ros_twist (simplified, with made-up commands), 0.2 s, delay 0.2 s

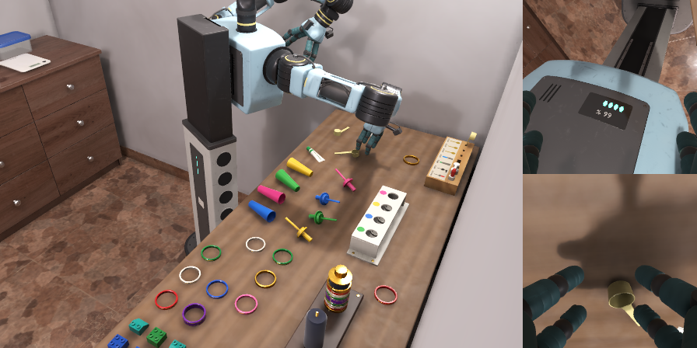R 374 -298 830, -8 18 -98, -93 -37 1, 39, tips 19 -28 131, 19 28 131, -19 28 131, -19 -28 131. L 196 -74 1138, -49 34 -80, -6 -93 -36, 112, tips 19 66 131, 19 -66 131, -19 -66 131, -19 66 131. Base. Camera -662 -1197 1665, 44 68 -59, 84 -54 0

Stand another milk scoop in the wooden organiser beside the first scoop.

right_twist: {linear: {x: -0.018, y: 0.000, z: 0.013}, angular: {x: -0.21, y: -0.11, z: -0.03}}
right_gripper: {position: 0.039}
right_thumb: {thumb_x: 0.000, thumb_y: 0.000, thumb_z: 0.000}
right_index: {index_x: 0.000, index_y: 0.000, index_z: 0.000}
right_middle: {middle_x: 0.000, middle_y: 0.000, middle_z: 0.000}
right_ring: {ring_x: 0.000, ring_y: 0.000, ring_z: 0.000}
left_twist: {linear: {x: 0.000, y: 0.000, z: 0.000}, angular: {x: 0.00, y: 0.00, z: 0.00}}
left_gripper: {position: 0.112}
left_thumb: {thumb_x: 0.000, thumb_y: 0.000, thumb_z: 0.000}
left_index: {index_x: 0.000, index_y: 0.000, index_z: 0.000}
left_middle: {middle_x: 0.000, middle_y: 0.000, middle_z: 0.000}
left_ring: {ring_x: 0.000, ring_y: 0.000, ring_z: 0.000}
cmd_vel: {linear: {x: 0.000, y: 0.000}, angular: {z: 0.00}}
